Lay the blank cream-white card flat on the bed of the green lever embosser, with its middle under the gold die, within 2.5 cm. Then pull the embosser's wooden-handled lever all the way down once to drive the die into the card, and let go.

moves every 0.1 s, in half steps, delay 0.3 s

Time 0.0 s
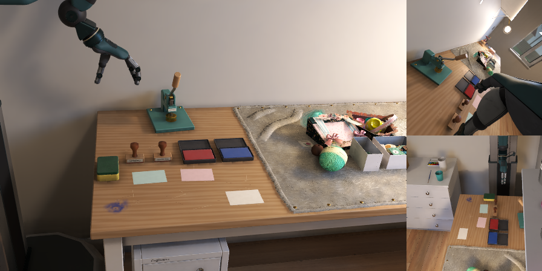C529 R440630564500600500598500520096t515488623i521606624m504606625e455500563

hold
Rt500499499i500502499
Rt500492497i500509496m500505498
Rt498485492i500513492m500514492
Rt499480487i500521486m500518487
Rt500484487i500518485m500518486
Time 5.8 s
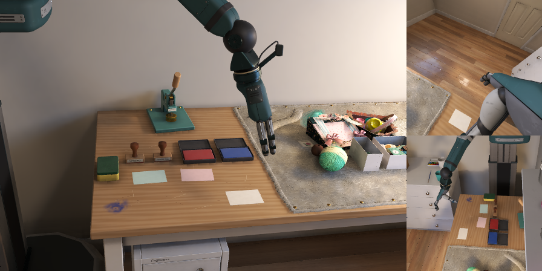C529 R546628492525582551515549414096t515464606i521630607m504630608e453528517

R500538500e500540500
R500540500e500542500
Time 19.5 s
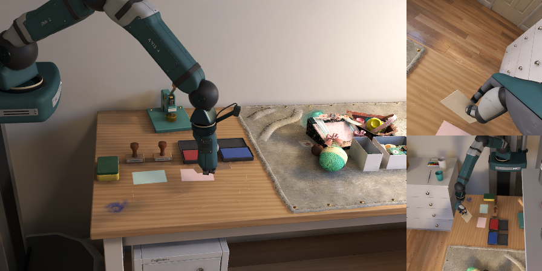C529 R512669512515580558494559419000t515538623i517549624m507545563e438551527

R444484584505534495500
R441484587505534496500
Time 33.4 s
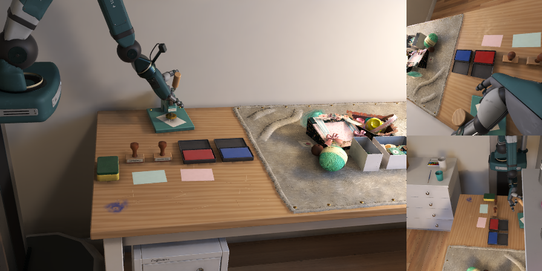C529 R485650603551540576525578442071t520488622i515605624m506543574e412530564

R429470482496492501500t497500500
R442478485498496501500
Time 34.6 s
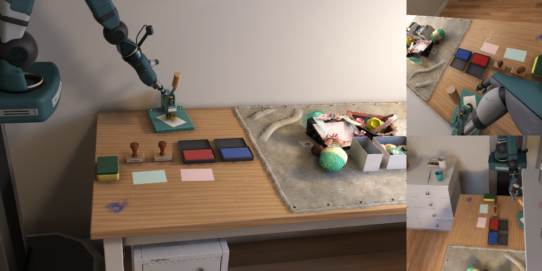C529 R470642601539549578531573439072t516488623i515605624m506543574e395522557

hold
hold
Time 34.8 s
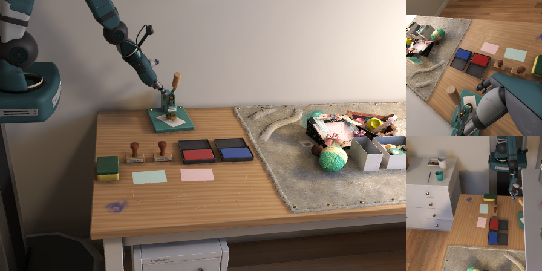C529 R470642601539549578531573439072t516488623i515605624m506543574e395522557

hold
hold
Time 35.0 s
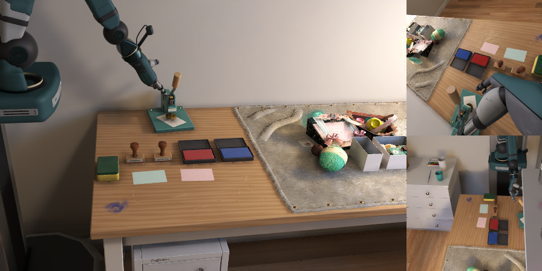C529 R470642601539549578531573439072t516488623i515605624m506543574e395522557

done
